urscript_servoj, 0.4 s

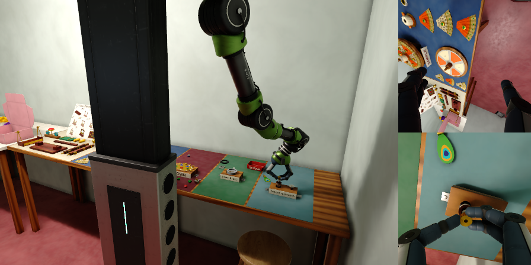R joints 32 22 49 25 -102 38, 472 -416 871, 1 0 -100, 31 -95 1, 7, tips 0 -13 128, 12 10 129, -12 11 129. L joints 33 -23 128 -28 -111 -35, 282 427 1048, 33 34 -88, -94 6 -33, 126, tips 0 75 145, 12 -74 147, -12 -74 147. Torso joints 834. Base. Camera -689 -454 1441, 89 36 -29, 38 -93 0
servoj([0.5671, 0.3786, 0.8637, 0.4344, -1.7814, 0.6554]) # right
rq_move(242) # right
set_thumb([0.000, -0.013, 0.128]) # right
set_index([0.012, 0.010, 0.129]) # right
set_middle([-0.012, 0.011, 0.129]) # right
servoj([0.5784, -0.3992, 2.2323, -0.4949, -1.9305, -0.6092]) # left
rq_move(0) # left
set_thumb([0.000, 0.075, 0.145]) # left
set_index([0.012, -0.074, 0.147]) # left
set_middle([-0.012, -0.074, 0.147]) # left
set_torso([0.834])
set_base([0.000, 0.000, 0.0000])

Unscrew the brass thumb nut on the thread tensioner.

servoj([0.4396, 0.4590, 0.7372, -0.1199, -1.8803, -0.1791]) # right
rq_move(255) # right
set_thumb([0.000, -0.003, 0.122]) # right
set_index([0.012, 0.004, 0.127]) # right
set_middle([-0.012, 0.005, 0.125]) # right
servoj([0.5784, -0.4001, 2.2333, -0.4950, -1.9305, -0.6091]) # left
